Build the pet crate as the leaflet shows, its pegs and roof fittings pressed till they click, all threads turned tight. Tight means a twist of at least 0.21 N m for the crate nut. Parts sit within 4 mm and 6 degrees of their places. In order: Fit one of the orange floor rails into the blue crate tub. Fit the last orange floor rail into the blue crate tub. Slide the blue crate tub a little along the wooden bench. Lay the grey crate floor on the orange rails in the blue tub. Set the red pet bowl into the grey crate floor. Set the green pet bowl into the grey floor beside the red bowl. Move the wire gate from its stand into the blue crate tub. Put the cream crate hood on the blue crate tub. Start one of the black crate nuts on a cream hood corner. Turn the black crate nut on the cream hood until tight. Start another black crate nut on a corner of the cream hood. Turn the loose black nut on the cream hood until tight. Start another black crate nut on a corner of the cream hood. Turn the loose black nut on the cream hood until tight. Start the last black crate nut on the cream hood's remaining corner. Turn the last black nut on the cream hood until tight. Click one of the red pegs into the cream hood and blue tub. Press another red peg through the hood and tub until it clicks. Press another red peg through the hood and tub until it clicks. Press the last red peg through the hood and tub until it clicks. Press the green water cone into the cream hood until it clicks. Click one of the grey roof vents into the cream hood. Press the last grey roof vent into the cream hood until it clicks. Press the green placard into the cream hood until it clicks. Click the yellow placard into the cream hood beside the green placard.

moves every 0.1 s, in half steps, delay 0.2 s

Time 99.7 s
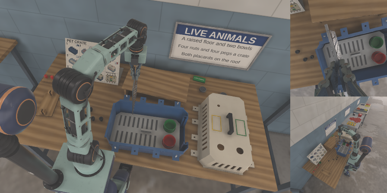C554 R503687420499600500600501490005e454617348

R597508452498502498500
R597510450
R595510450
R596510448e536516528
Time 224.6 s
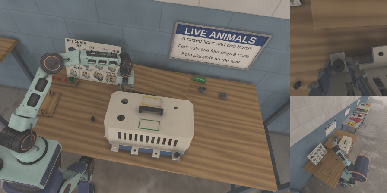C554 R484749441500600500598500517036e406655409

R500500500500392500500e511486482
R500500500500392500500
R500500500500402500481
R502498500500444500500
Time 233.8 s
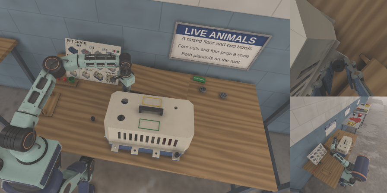C554 R484750441500600501441500581026e398677423

hold
R496500499498454502510e500498498
R496500499498408502500
R496500499498392502500e501486494
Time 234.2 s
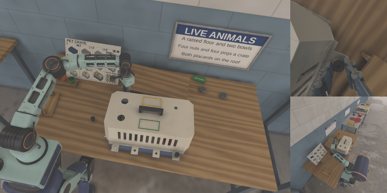C554 R484750441500600500432500573026e398677423

R500500500500390500500
R502502500500392500500e503482493
R502500500500392502500
R500500500500390502500e504482491
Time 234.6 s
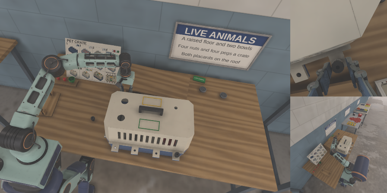C554 R483750441500600500400500500036e398673421

R500498500500392500500
R500500500500392500500e504482491
R502498500500392502500
R500500500500392502500e506482489
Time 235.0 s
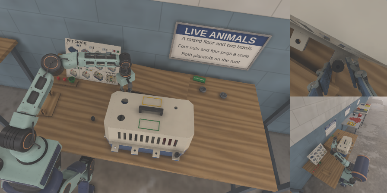C554 R484750441500600500433500426036e399669419

R500498500500390500500
R500500500500392500500
R502500500500392502500e508482488
R500500500500392502500
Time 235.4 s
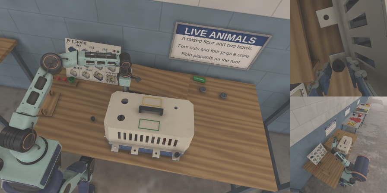C554 R484750441500600500509500400036e401664416

R500500500500392500500
R500500498500392500500e509480484
R500500500500390502500
R500500502500392502500e511484484
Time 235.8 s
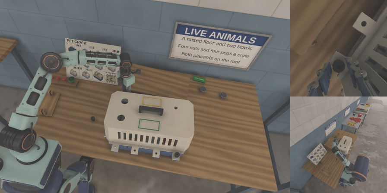C554 R484750441500600500580500440036e403660413

R502498500500392500500
R500500500500392500500
R500498500500392500500e511482482
R500498500500394500500
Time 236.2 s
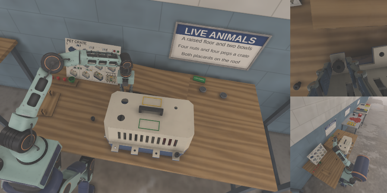C554 R484750441500600500598500519036e406656409

R500500500500392500500
R502500500500392502500e513488483
R500500498500402502481
R500500500500444500500
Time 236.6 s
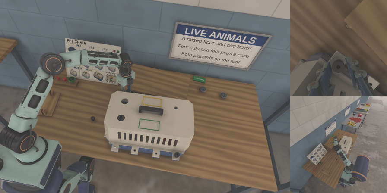C554 R484750441500600500553500585036e409652405

R500500500500496500500
R500500500500550500500
R498500500500590500500
R498500500500606498500e482518524
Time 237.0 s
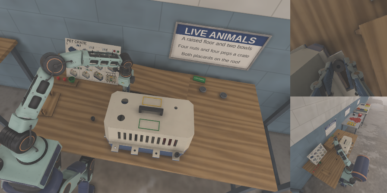C554 R484750441500600500546500589026e409652404

R498500500500608498500
R498500500500606498500
R498500502500608498500e486518521
R500500502500608498500
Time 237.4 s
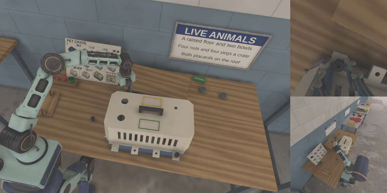C554 R484750441499600500596501528026e406655409

R500500502500606498500
R500500502500608498500e486522521
R500502502500606498500
R500502502498606498500
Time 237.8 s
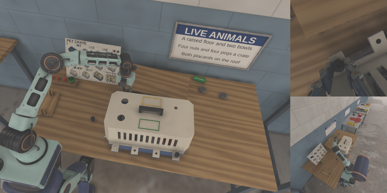C554 R484750441499600500586501448026e403659413

R500502502498606498500e487524519
R500502500498606498500
R500502500498608498500
R500502500498608498500e489524516
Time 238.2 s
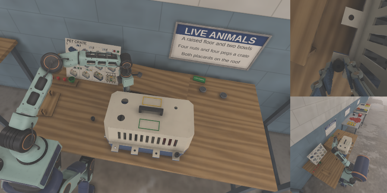C554 R484750441499600501521501402026e401664416

R500502500498606498500
R500502500498608498500
R500502500496608499500e492526514
R500502500496608499500
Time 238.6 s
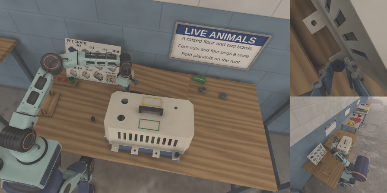C554 R484750441500600501443501418026e400668419

R500502498498608500500e496524511
R500502498498608500500
R498502498498606500500
R498502498498608500500e496522509
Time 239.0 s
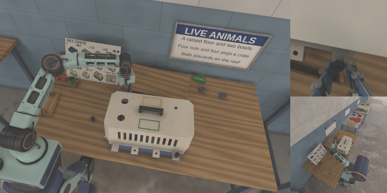C554 R484750441500600500401500486026e398673421

R498502498498608500500
R498502498498608500500
R498502498498600500500e495516505
R496502499498562500500
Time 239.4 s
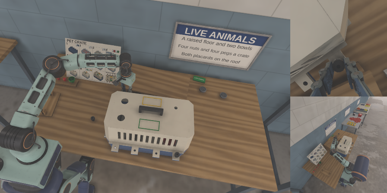C554 R484750441500600500422499563026e398676422

R496502499498522500500
hold
hold
R496502499498454500510e498498500
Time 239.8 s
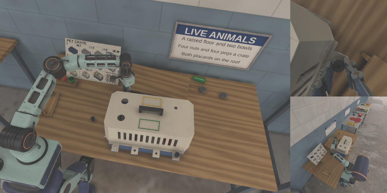C554 R484750441500600501443499582026e398678423

R496502499498410500500
R496502499498396500500e499486496
R500500500500396500500
R502500500500398502500e503488493
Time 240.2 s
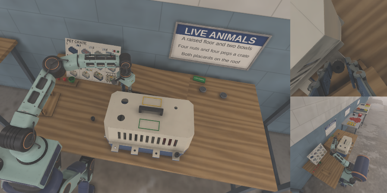C554 R483750441500600500409500542036e398676422

R502498500500398502500
R500500500500396500500
R500498500500398500500e502480491
R500498500500398502500
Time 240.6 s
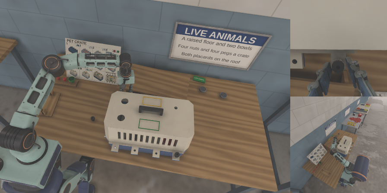C554 R484750441500600500406500465036e399672421

R502500500500396502500e506484491
R502500500500396500500
R498500500500398500500
R500500500500398502500e506482489
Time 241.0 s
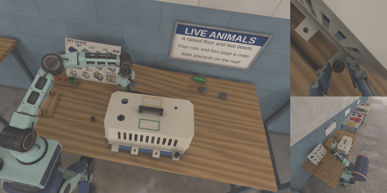C554 R484750441500600500458499409036e400668419

R500500500500398502500
R500500500500398500500
R500498500500398500500e506482489
R500498500500398502500
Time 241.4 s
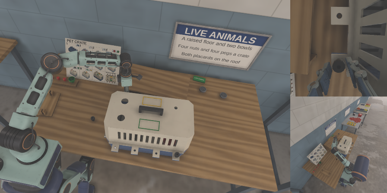C554 R483750441500600500535500406036e401663416

R502500500500398502500
R502500500500398500500e510484486
R500500500500398500500
R500500500500398500500e510484486
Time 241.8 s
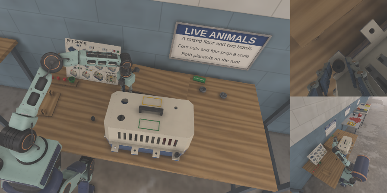C554 R484750441500600500591500459036e403659412

R500500498500398502500
R500500500500398502500
R502498500500398500500e511484484
R500498500500396500500
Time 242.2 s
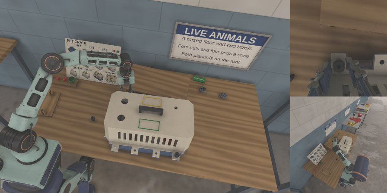C554 R484750441499600500594501535036e406655409

R498502500500398500500
R502500500500398500500e513488483
R500500500500404502481
R500500500500448500500
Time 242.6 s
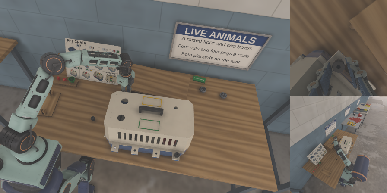C554 R484750441500600500541500591036e409652405

R500498500500498500500
R500500500500550500500
R498500500500588500500e485512519
R498500500500602500500
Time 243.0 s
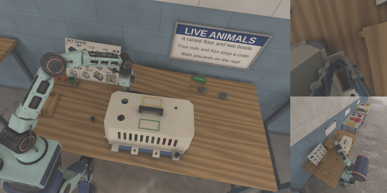C554 R484750441500600500536500593027e409652404

R498500500500608498500
R498500500500608498500e482518522
R498500500500608498500
R498500502500606498500
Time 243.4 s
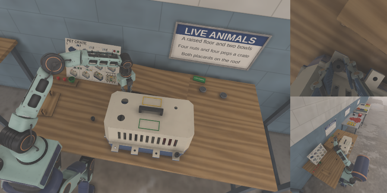C554 R484750441499600500592501540026e406655409

R500500502500606498500e485518519
R500500502500606498500
R500500502500608498500e485522519
R500500502500606498500
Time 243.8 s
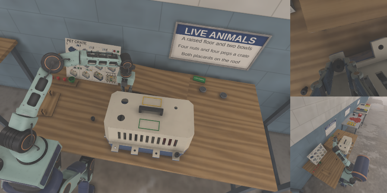C554 R484750441499600500592501461026e404659412

R500500502499606496500
R500500502499606496500e485520517
R500500502498606498500
R500500500498608498500
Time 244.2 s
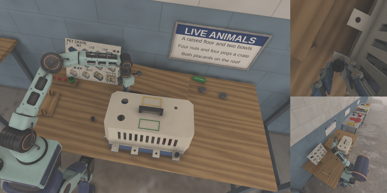C554 R483750441499600501535501406026e401663416

R500500500498606498500e489524516
R500500500498606498500
R500500500498606498500
R500500500498606498500
